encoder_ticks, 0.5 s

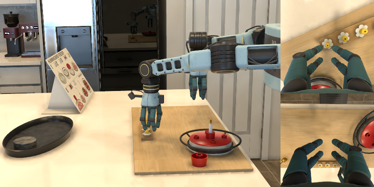R joints 76 39 -72 121 85 -103 -11, 380 -102 154, 0 0 -100, -1 100 0, 22, tips 19 -19 131, 19 19 131, -19 19 131, -19 -19 131. L joints 91 -1 -109 46 -77 77 -67, 575 10 67, 0 0 -100, -39 -92 0, 23, tips 19 20 131, 19 -19 131, -19 -19 131, -19 19 131. Torso joints 782. Base. Camera 664 1528 567, -3 -97 -24, -100 4 -2
2912,2494,1227,3424,3015,878,1920,22,19,-19,131,19,19,131,-19,19,131,-19,-19,131,3079,2036,813,2573,1176,2924,1284,23,19,20,131,19,-19,131,-19,-19,131,-19,19,131,782,0,0,2048

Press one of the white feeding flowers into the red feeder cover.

2911,2494,1227,3425,3015,878,1920,22,19,-18,131,19,18,131,-19,19,131,-19,-19,131,3056,2026,806,2553,1169,2907,1277,10,19,11,132,19,-13,131,-19,-12,131,-19,12,131,782,0,0,2048
